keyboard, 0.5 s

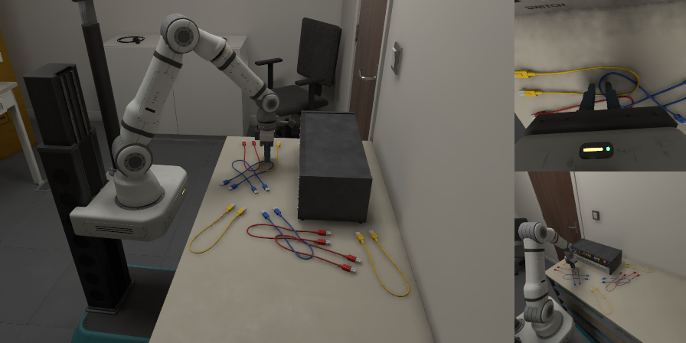R 29 724 1325, 0 100 1, -8 1 -100, 19. Base. Camera 745, -1 51 86, 100 1 0

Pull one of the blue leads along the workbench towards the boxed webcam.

> f9 x19
